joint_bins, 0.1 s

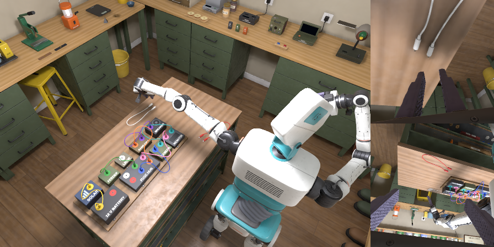R joints 85 20 -33 95 111 -96 -17, 382 20 381, -15 78 -61, -98 -19 0, 128. L joints 139 76 99 22 62 73 106, 204 899 96, 45 21 -87, -41 91 0, 28. Torso joints 359. Base. Camera -679 -2 1325, 52 36 -77, 58 -82 1

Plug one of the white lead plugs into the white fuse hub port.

128 128 128 128 128 128 128 255 130 128 127 130 129 127 126 56 128 128 128 128
